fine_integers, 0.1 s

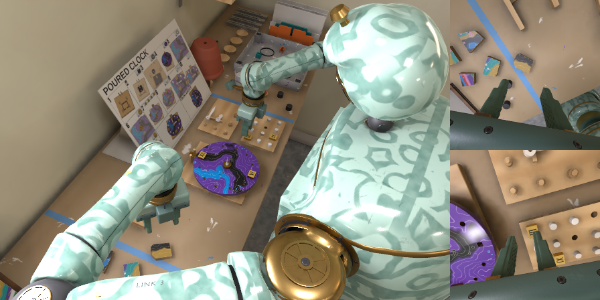R 399 -287 65, 0 0 -100, 14 -99 0, 26. L 364 172 157, 1 0 -100, -56 -83 -1, 50. Base. Camera 79 463 867, 31 -59 -75, -84 -54 9
39937,-28668,6487,31298,2280,-7,2602,36401,17172,15738,-30012,9141,-169,5003,0,0,0

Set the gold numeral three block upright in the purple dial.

39524,-30052,4842,31265,2172,-58,2602,36429,17204,15722,-30006,9138,-166,5003,0,-2,-1
